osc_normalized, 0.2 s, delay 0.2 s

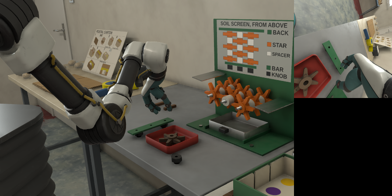R 549 -309 91, 25 -39 -88, 42 87 -26, 46, tips 15 17 124, 24 77 125, 6 77 125, -10 40 66, -21 39 60. Base. Camera -504 -651 480, 89 34 -30, 33 -94 -8

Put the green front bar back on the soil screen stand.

[0.007, 0.093, -0.070, 0.220, 0.127, -0.106, 0.03, 0.000, 0.000, 0.000, 0.000, 0.000, 0.000, 0.000, 0.000, 0.000, 0.000, 0.000, 0.000, 0.000, 0.000, 0.000, 0.000, 0.000, 0.000]
